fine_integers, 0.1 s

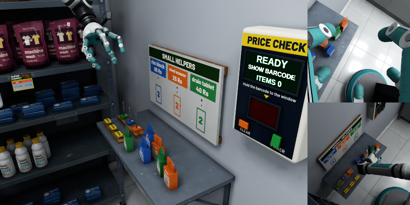R 532 -108 452, 0 -71 -70, -86 36 -36, 101, tips 0 -64 147, 54 -18 147, 33 45 147, -33 45 147, -54 -18 147. Base. Camera 119 -956 663, 54 74 -40, 80 -60 -3
53204,-10757,45194,12849,-22411,9391,10129,0,-6365,14702,5359,-1752,14699,3312,4533,14698,-3314,4531,14698,-5359,-1754,14699,0,0,0

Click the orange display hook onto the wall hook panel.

54268,-10040,43470,11439,-23936,9204,8271,0,-5465,14702,4259,-1352,14699,2612,3633,14698,-2614,3631,14698,-4259,-1354,14699,-2,-2,0
